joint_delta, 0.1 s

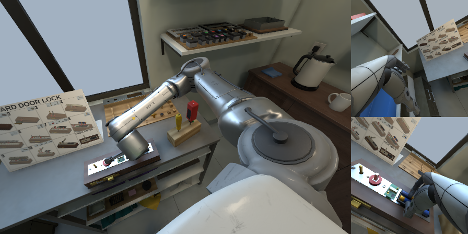R joints 71 45 -86 123 -143 89 -65, 496 -97 81, 2 6 -100, 96 -27 0, 3, tips 17 36 123, 19 65 123, 7 47 68, -11 46 61. L joints -16 86 59 129 95 -95 32, 405 514 466, 0 0 -100, -100 0 0, 104, tips 9 10 133, 25 -112 135, 7 -113 135, -11 -113 131. Torso joints 720. Base. Head -39 46. Camera 117 -49 661, 54 -44 -72, -63 -78 0

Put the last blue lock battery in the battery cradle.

R500500500499500499500504t499498500i499505501m500499500r500499500 B500500500
